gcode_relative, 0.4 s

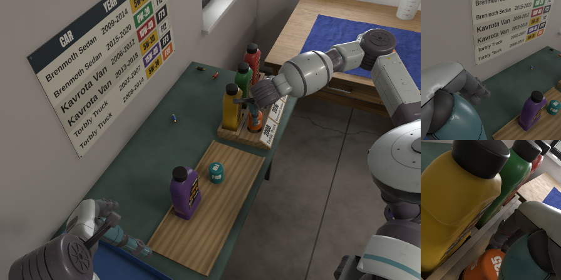R 731 -282 105, 0 1 -100, 51 -86 -1, 48, tips 22 22 153, 30 91 155, 5 90 155. L 618 476 467, -19 -48 -86, -97 24 8, 119, tips 21 14 152, 30 -130 154, 6 -130 154. Camera 250 640 1132, 41 -52 -75, -82 -58 -4

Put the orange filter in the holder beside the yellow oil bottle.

T1 G91 G1 X0.1 Y-0.3 Z-10.9 A-0.6 B0.7 C0.0 S33.0
